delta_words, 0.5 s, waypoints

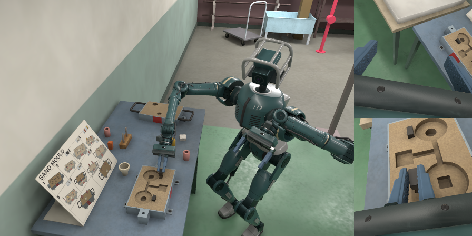R -73 970 987, -14 55 -83, -98 1 17, 15. L 286 742 825, -61 57 -54, -66 0 75, 110. Base. Camera 1067, 0 56 83, 100 -1 0

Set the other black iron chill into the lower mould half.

R left 1 down 5 near 1 tipaway 0 close 8 L right 0 B499500500
